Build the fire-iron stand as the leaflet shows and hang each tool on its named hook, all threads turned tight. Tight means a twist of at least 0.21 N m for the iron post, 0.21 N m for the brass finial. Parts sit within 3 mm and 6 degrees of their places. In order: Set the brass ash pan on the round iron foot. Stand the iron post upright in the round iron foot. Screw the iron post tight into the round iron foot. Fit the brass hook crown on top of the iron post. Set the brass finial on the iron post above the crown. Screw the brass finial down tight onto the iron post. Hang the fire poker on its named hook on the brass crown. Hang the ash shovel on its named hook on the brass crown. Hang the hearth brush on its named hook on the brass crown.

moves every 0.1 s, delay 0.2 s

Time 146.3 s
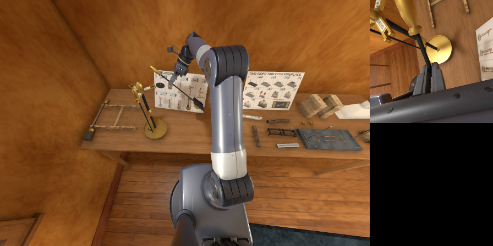C557 R478616385445580474495528596006e523549320 E500557

B493460501
B494467501
B495471503
B496476501
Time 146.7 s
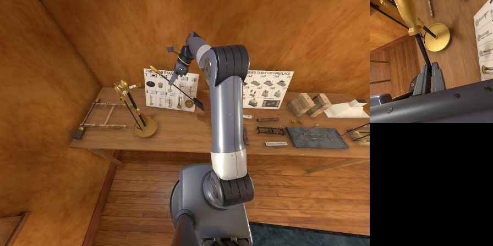C558 R480618382446580473495529596006e531548314 E500557

R506496494501500500500 B497485499
B499494499
hold
hold
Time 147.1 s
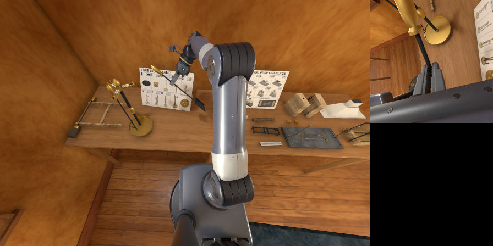C558 R481616381446580474495528596006e531546313 E500557

R503500498
hold
hold
hold
